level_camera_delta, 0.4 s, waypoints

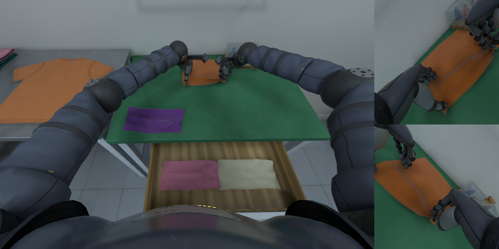R 185 489 609, -1 100 2, -23 -2 97, 0, tips 14 37 122, 21 49 125, 3 54 124, -13 47 122, -27 49 110. L 4 485 614, 1 100 2, -20 2 -98, 65, tips 15 -7 125, 21 -87 125, 4 -86 125, -12 -87 121, -28 -89 109. Base. Head 0 57. Camera 1264, 0 84 54, 100 0 0

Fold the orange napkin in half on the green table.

R500503501499500499500t506534482i497476487m501492496r500501500l500501500 L500505501499500500499t500500500i500501500m500499500r499500500l500500500 B500500500 E502500
